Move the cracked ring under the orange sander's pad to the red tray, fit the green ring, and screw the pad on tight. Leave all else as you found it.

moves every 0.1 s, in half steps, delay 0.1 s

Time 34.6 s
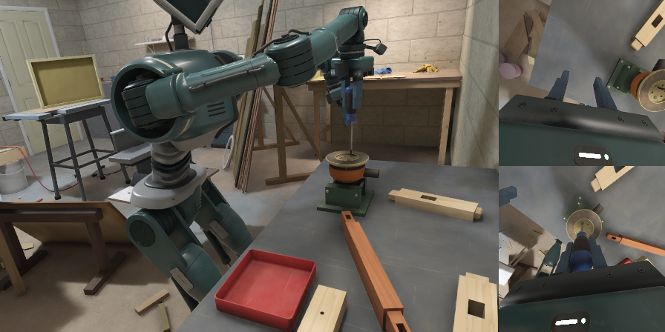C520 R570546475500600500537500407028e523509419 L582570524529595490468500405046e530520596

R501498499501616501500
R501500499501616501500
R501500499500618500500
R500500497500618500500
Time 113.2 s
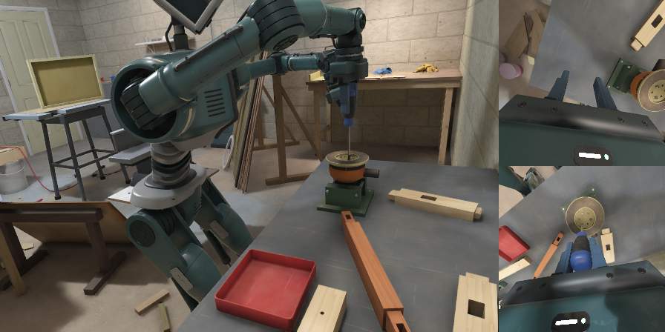C520 R566547468500600500562499578028e516491412 L582570524529595490468500405046e530520596

R501504499499384501500
R501502499500382500500
R501502499500382500500
R501502499500382500500
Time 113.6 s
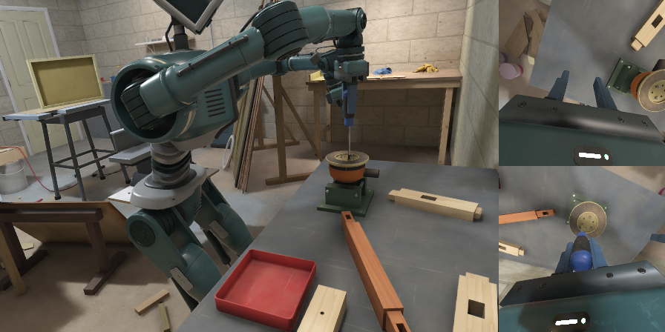C520 R566548468500600500484500599028e518496411 L582570524529595490468500405046e530520596

R501502499500382500500
R501502499500382500500
R501502499500384500500
R500502500499384499500e504510499
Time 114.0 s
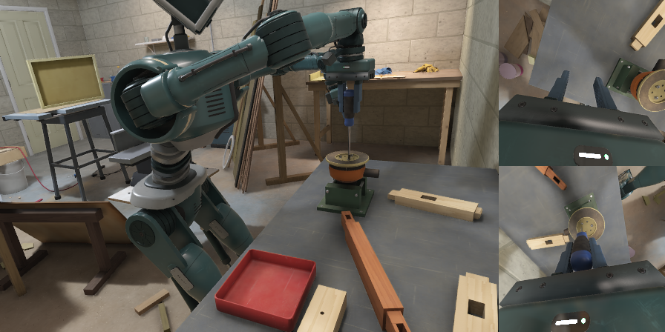C520 R566548468500600500411500545028e520500410 L582570524529595490468500405046e530520596

R500502500499382499500
R501502501500382500500
R503502500500384500500
R501502501500382500500
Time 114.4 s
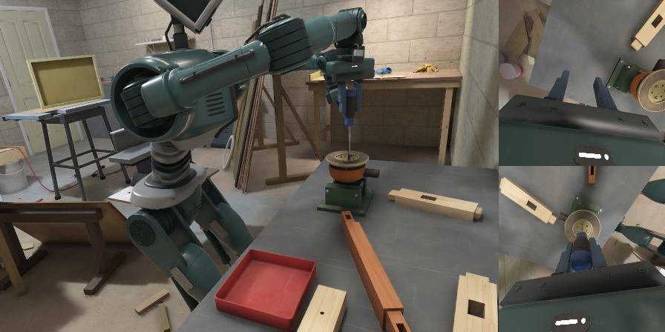C520 R566548468500600500404500474028e520502410 L582570524529595490468500405046e530519596

R500502503500382500500
R500502503500384500500
R499502501500384500500
R499502501500382500500
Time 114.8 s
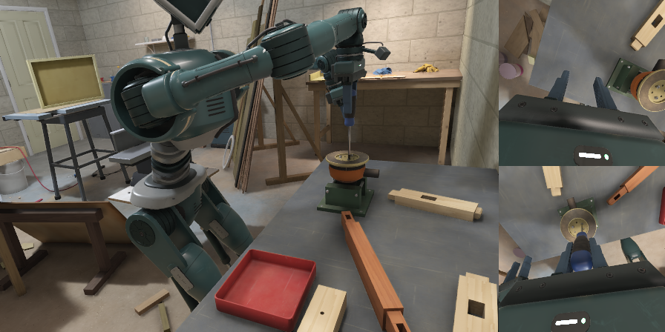C520 R566548468500600500464500407028e521505410 L582570524529595490468500405046e530519596

R499502501500390500500
R499502501500430500500
R499502501500472500500
hold
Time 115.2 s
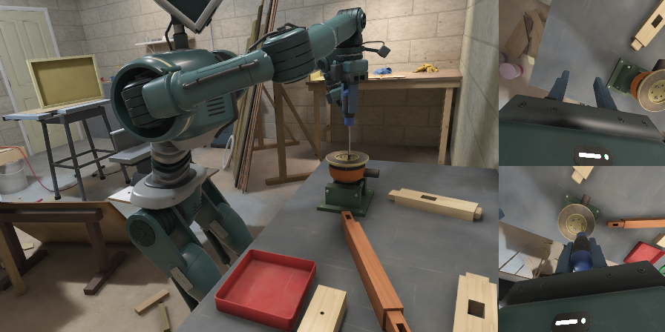C520 R566548468500600500516500401028e521506410 L582570524529595490468500405046e530519596

hold
R501496501
R503488500501508501500
R503488500501546501500
R501494499500590500500
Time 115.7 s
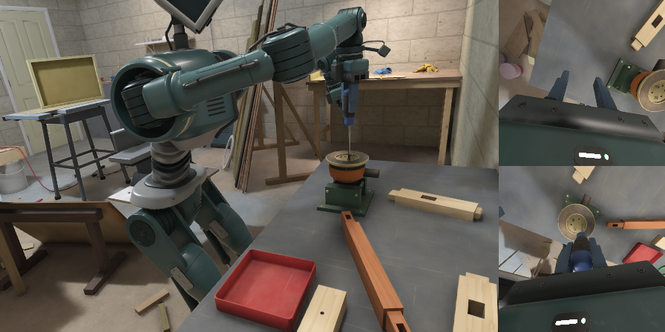C520 R566547468500600500515500401028e521506410 L582570524529595490468500405046e530520596

R500500500500612500500e494486497
R499500499500616500500
R500498497500616500500
R500498497501616501500
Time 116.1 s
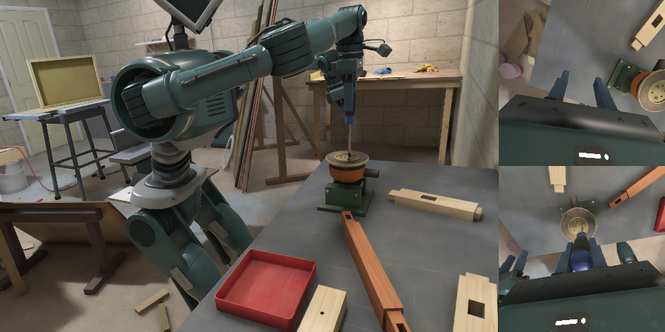C520 R566546468500600500437500422028e521503410 L582570524529595490468500405046e530520596

R501500499501616501500
R499500499500618500500
R499498499500618500500
R499498499500618500500e494480500
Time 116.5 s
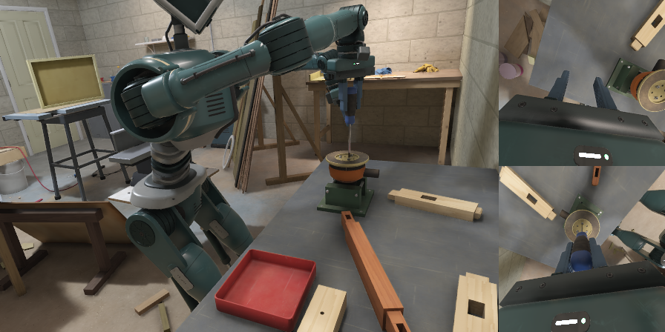C520 R566546468500600500400500494028e520501410 L582570524529595490468500405046e530520596

R500500500500616500500
R497500500500616500500
R497500500500616500500
R499498499500618500500
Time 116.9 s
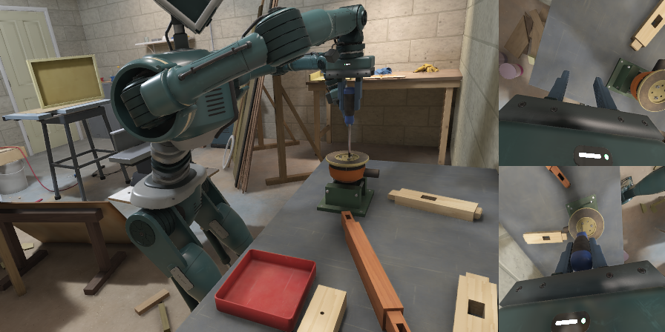C520 R566546468500600500428500570028e519497410 L582570524529595490468500405046e530520596

R499500501501616501500
R499500501500616500500
R499500501500616500500
R499500501500616500500e492476509
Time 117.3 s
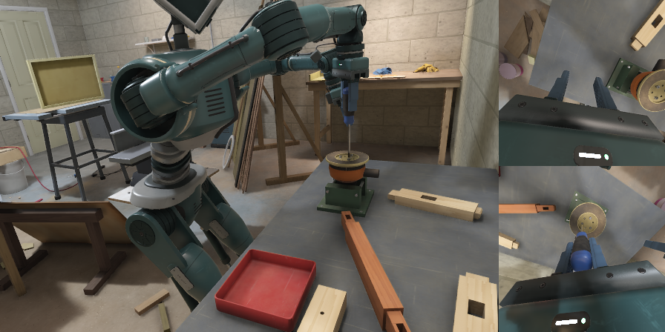C520 R566546468500600500493500600028e518495410 L582570524529595490468500405046e530520596

R500500503501616501500
R501498501501618501500
R501500501500618500500
R500502500500612500500
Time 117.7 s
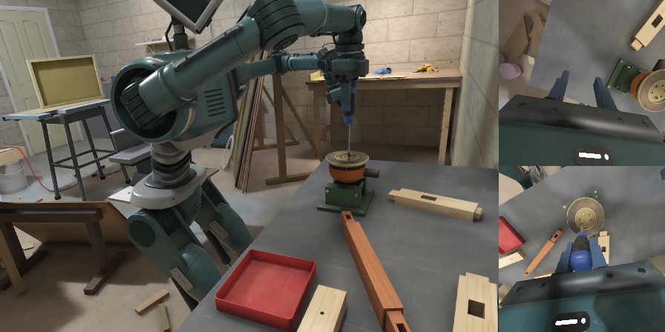C520 R566546468500600501569500572028e516490412 L582570524529595490468500405046e530520596

R499508501500586500500
R500512500500550500500
R500510500499482501500
R500502500500420500500
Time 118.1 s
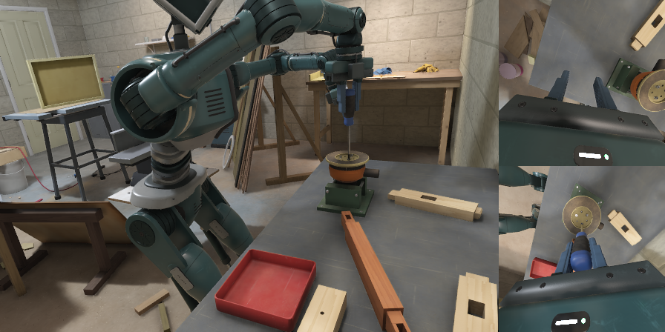C520 R566547468500600500598500519028e515488413 L582570524529595490468500405046e530520596

R499502499500388500500
R500502497500382500500
R500502497500382500500
R500502497500382500500
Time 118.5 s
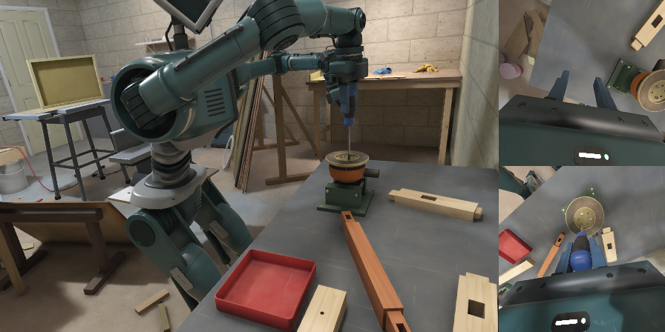C520 R566547468500600500566500575028e517492412 L582570524529595490468500405046e530520596

R500502497500382500500
R501502499500382500500
R501502499500384500500
R501502499500384500500e504512499
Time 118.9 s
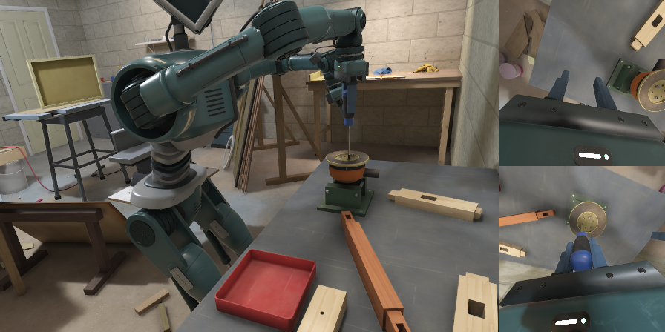C520 R566547468500600500477500597028e519497410 L582570524529595490468500405046e530520596

R501502499500384500500
R501502499499384499500
R503502500499384499500
R503502500500384500500
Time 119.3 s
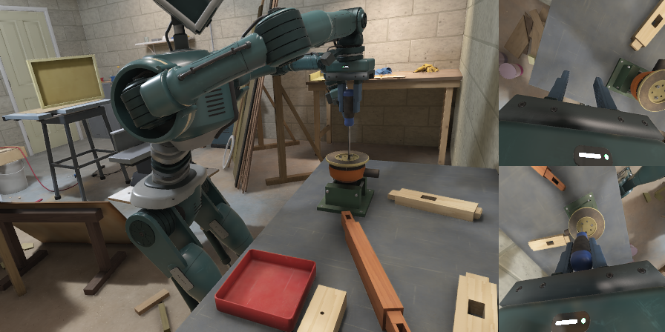C520 R566547468500600500418500557028e519499410 L582570524529595490468500405046e530520596

R501502501500382500500
R501502501499382499500
R501502501499384499500
R501502501500384500500
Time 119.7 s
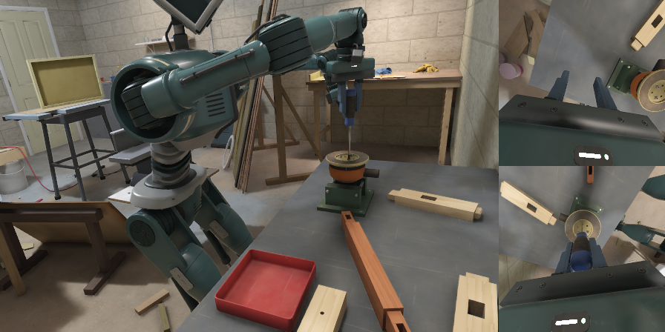C520 R566547468500600500403500477028e520502410 L582570524529595490468500405046e530520596

R501502501500384500500
R499502501500384500500
R499502501500382500500
R499502501500390500500
